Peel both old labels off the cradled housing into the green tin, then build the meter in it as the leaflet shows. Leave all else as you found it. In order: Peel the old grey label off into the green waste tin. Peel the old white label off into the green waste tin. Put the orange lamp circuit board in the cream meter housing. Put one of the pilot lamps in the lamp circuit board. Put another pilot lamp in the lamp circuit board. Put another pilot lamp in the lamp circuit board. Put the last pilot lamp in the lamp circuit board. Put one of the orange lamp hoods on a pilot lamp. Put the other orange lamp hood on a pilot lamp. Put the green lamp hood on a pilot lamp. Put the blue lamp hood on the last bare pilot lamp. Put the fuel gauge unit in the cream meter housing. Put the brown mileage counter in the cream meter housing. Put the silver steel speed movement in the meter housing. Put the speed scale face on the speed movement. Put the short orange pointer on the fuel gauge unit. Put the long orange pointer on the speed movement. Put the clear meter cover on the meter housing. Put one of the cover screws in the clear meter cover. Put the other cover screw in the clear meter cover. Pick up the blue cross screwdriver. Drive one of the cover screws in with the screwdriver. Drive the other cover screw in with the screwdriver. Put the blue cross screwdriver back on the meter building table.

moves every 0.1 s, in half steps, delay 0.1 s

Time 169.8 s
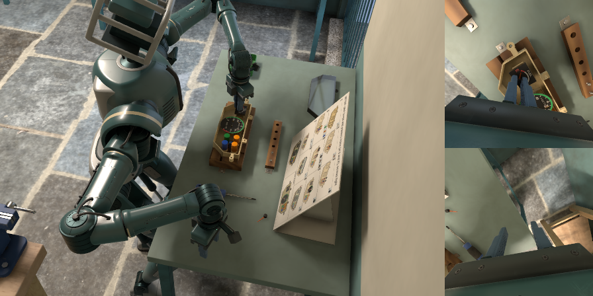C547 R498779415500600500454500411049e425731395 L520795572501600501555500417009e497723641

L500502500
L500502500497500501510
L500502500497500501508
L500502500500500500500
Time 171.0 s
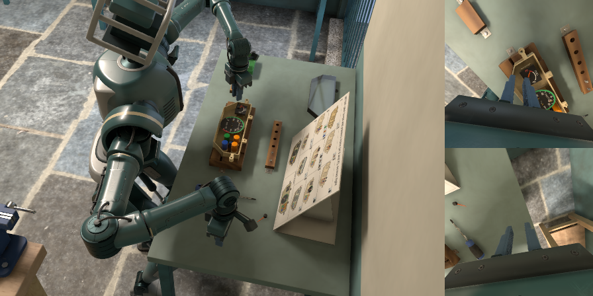C547 R509784427500600500472500404025e442733393 L517786583500600500554500416017e485722650

R561524568501468498500 L472488592500504500500
R562524566500468500500 L472488592500506500500
R564524567500468500500 L474488593
R563526569500468500500e595516527 L471490594502504501500
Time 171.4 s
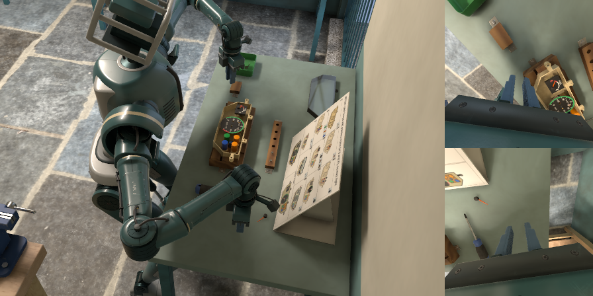C547 R523789442500600500497500400025e463738395 L511784603500600499551499414017e462729661

R561526568500470500500e587512529 L471490594502504501500
R562524566501470498500 L472488592502506501500
R560526565501468498500 L472488592
R554530559501470498500 L475488591502504501500
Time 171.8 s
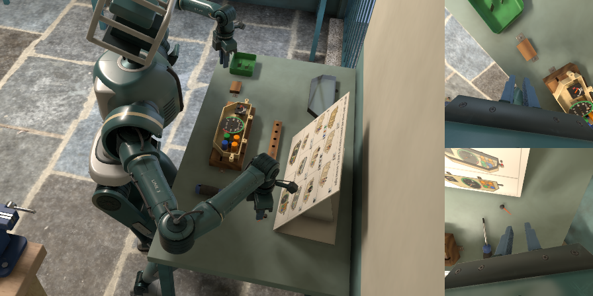C547 R537795457500600500521501402025e483741404 L504781624500600499547499412017e441738663

R539538542500478500500 L476490581502504501500
R523544524498484499500 L481490565500504500500e456524492
R510540510 L487494545e474522493
R504530502501498498500 L494498528
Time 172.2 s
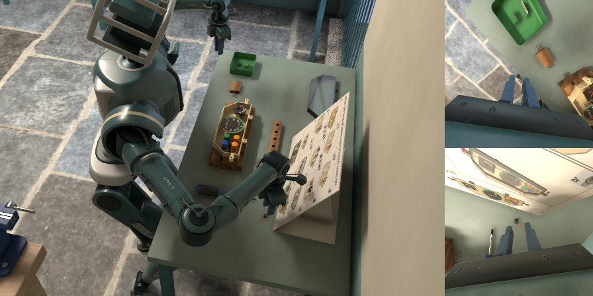C547 R542804463500600500533500406025e490744409 L500779638500600498545499411017e431744661

R500518500 L496498511
L499498502502500501500
L500500500
hold
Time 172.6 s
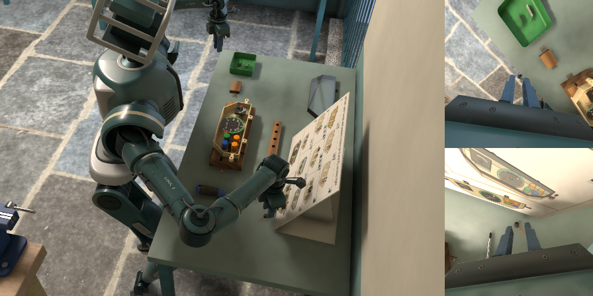C547 R542806463500600500533500406025e490745409 L499779640499600499545499411017e430744661

hold
R494516503500498500495
R487532507500496500500
R488536505499496502500
R497530501
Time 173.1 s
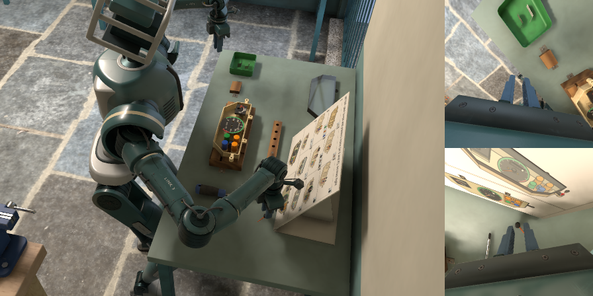C547 R541810464500600500535500406020e489747409 L499779640499600499545500411017e430744661

R500518500500500500500
hold
hold
R500500500500500500480
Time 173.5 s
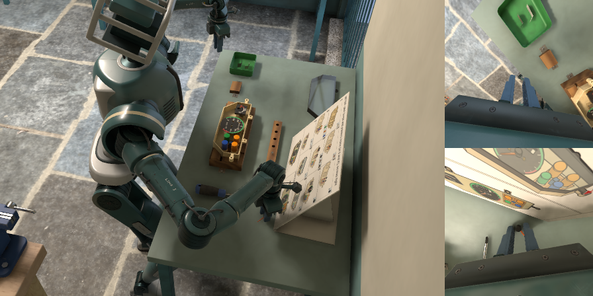C547 R540813464500600500535500406020e489748409 L499779640499600499545500411017e430744661

hold
hold
hold
hold
hold
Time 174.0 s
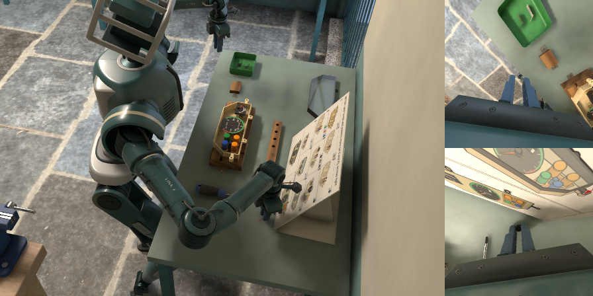C547 R540814464500600500535500406011e489748409 L499779640499600499545500411017e430744661

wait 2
R500488500
R499472502500502500500
R496446516500514500500
R490426531500530500500
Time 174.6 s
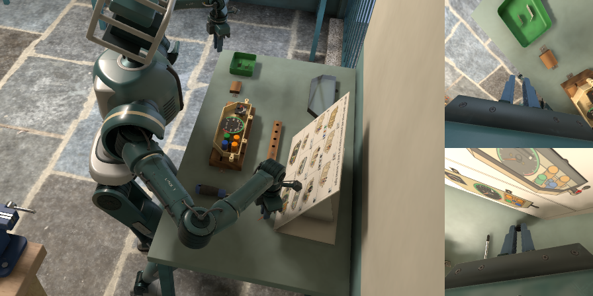C547 R540809465500600500533500406011e490746409 L499779640499600499545500411017e430744661

R486418547500542500500
R481424560500548500500
R476444576500552500500
R471464589499554502500
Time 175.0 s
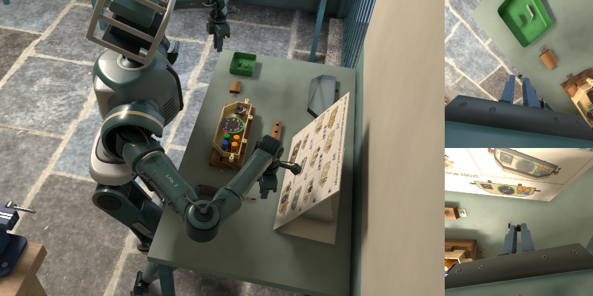C547 R537792476501600500501500400011e496742414 L499779640499600499545500411017e430744661

R469484597499552502500
R471496598502550501500
R468502599503550499500
R468502599500550500500
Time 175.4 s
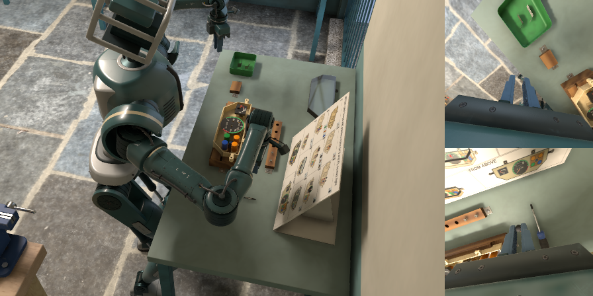C547 R530789498500600500462500407011e508743428 L499779640499600499545500411017e430744661

R470500600500550500500
R470500600500552500500
R468500599500552500500
R470500600501550498500
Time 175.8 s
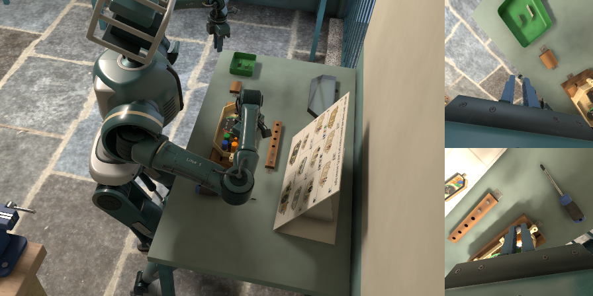C547 R524789517500600499434499425011e515744443 L499779640499600499545500411017e430744661

R471500598501548498500
R469500597502548501500
R472500588502544501500
R477502572501538498500
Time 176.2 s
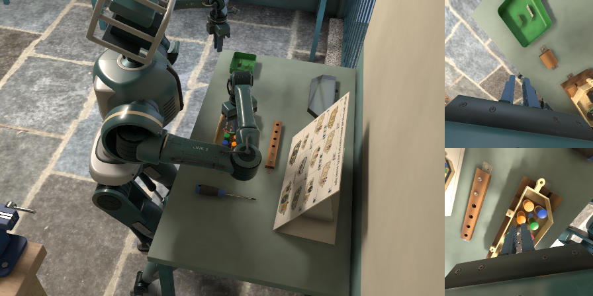C547 R517789539500600499411499454011e520745465 L499779640499600499545500411017e430744661

R485502549501526498500
R491502529500516500500
R497502514
hold
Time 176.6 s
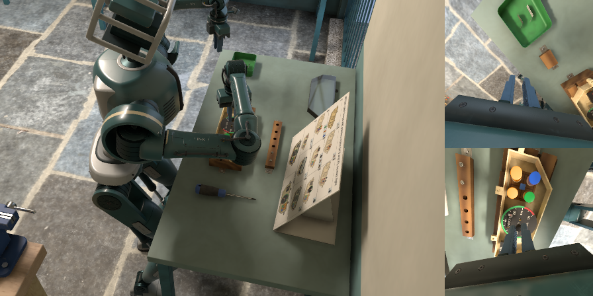C547 R513789551500600499403500475011e520745477 L499779640499600499545500411017e430744661

hold
hold
hold
R500506500
R500510500
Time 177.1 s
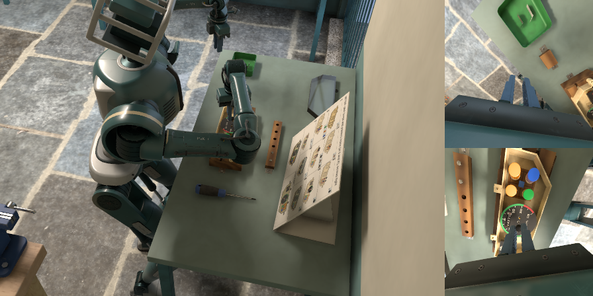C547 R513789551500600499403500475011e520745477 L499779640499600499545500411017e430744661

R500514500
R501516498
R501514498
R502510501
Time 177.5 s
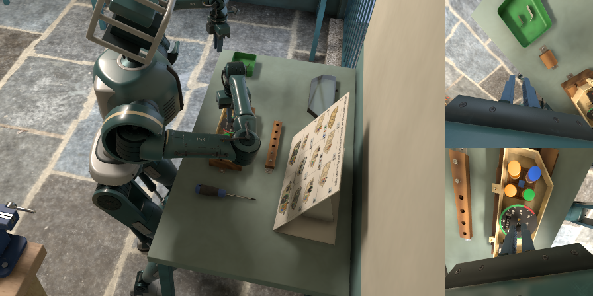C547 R513793551500600499403500475011e520747477 L499779640499600499545500411017e430744661

R502508501
R500508500
hold
hold
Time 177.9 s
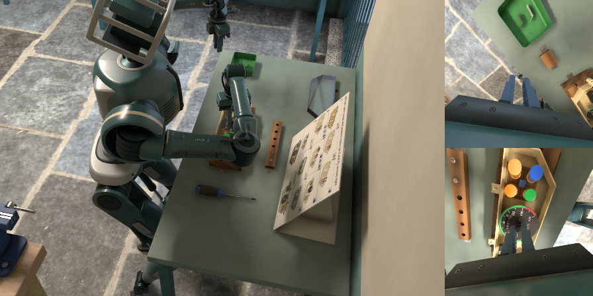C547 R513794551500600499403500475011e520747477 L499779640499600499545500411017e430744661

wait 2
R500504500
R500508500
R500510500
R500514500
R500516500500502500500
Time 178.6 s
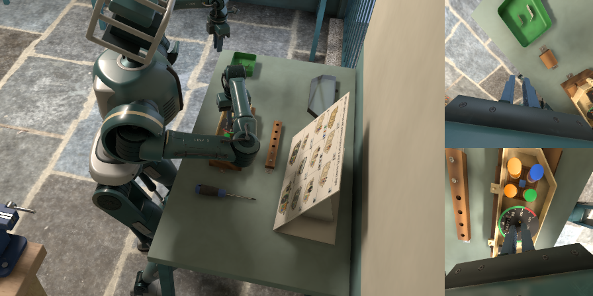C547 R513795551500600500403500475011e520748477 L499779640499600499545500411017e430744661

R500520500
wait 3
R500524500
R500526500
R500528500
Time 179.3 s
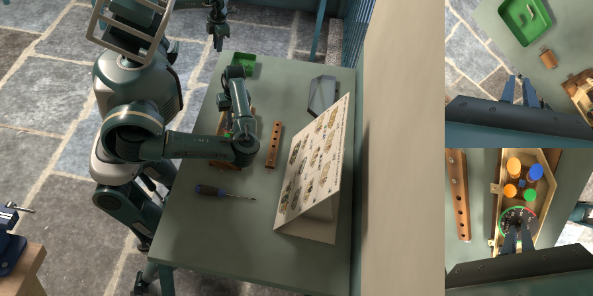C547 R513795551501600500403501476011e520748477 L499779640499600499545500411017e430744661

R500530500
hold
hold
hold
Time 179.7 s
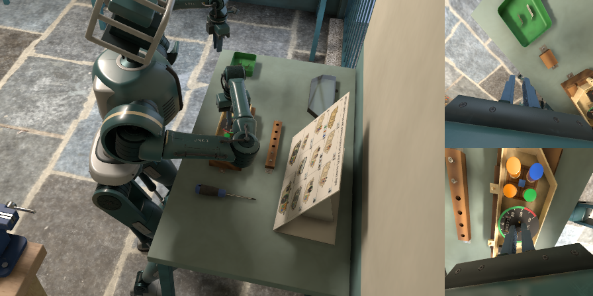C547 R513795551501600500403501475011e520748477 L499779640499600499545500411017e430744661

R500518500
R500508500
R500506500
R500504500500498500510
R500504500500498500508
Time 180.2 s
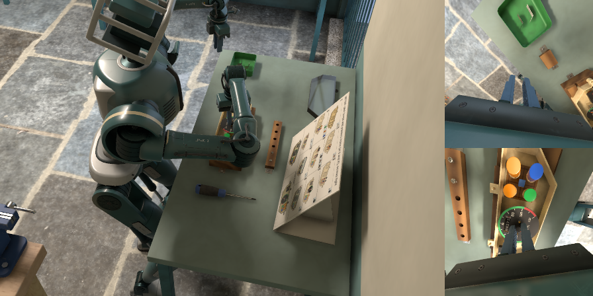C547 R513795551500600500403500475014e520748477 L499779640499600499545500411017e430744661

R500504500500500500500
hold
R501498498 L503500499500500500540
R500484500 L515502497500494500540
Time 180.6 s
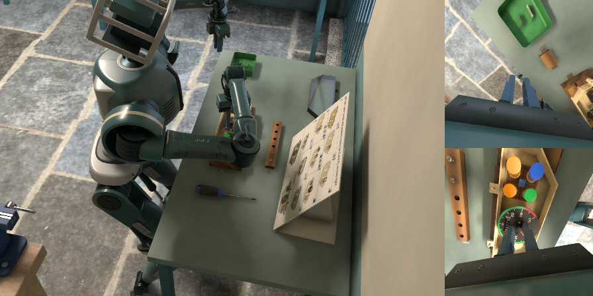C547 R513795551500600500403500475019e520748476 L500779640499600499545500411021e431744661

R498472495 L532504495500484500540
R496468466500494500500 L558508493500472500540
R494470433500488500500 L581510490500462500540
R491480408500484500500e502468410 L593508485500458500540
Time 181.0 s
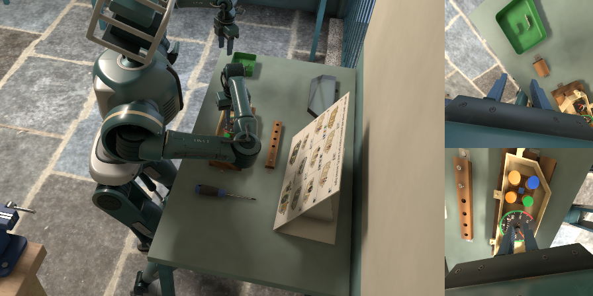C547 R512789544500600500404500471019e520745469 L512780638499600499562500421057e442737663

R489490400500482500500e494470394 L595510484500456500540
R486492397499482502500e484488393 L596510487498454499540
R487494395499482502500e474494394 L596510487498454499535
R487494395499480502500 L595510486501456498500
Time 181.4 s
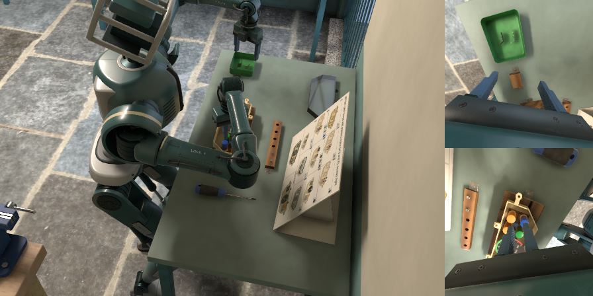C547 R510787521500600500409500458019e517741446 L533782635499600499585500447093e463729660

R487494395499480502500 L596510487501456498500
R488494393499482502500 L596510487500454500500
R487494395499482502500 L596510487500454500500
R487492395498482499500 L597510485501454498500
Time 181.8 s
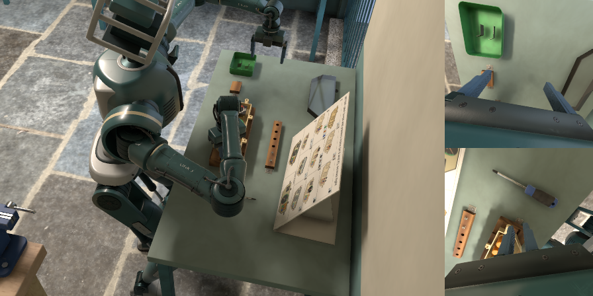C547 R507785498500600500416500445019e504740422 L554785632499600499598501479110e482725652

R489492396498482499500 L594510487501456498500e582488442
R489494396499480502500 L583508491501462498500e569496444
R487494395499480502500 L568504492501468498500e557502449
R487492395499482502500 L547506494499478497500
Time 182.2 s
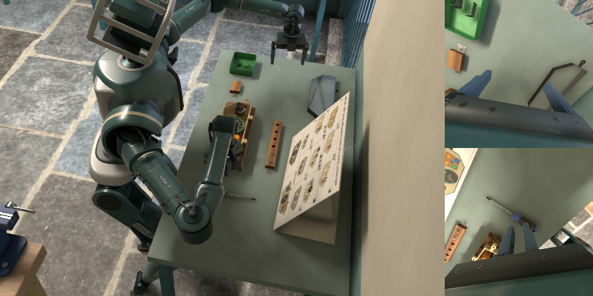C547 R505784477500600500424500435019e488739407 L571786630499600500600501506110e495724642

R487492395499482502500 L529504498499488497500
R487492395498482499500 L513502498500494500500
R486492397498482499500
R487492395500480500500
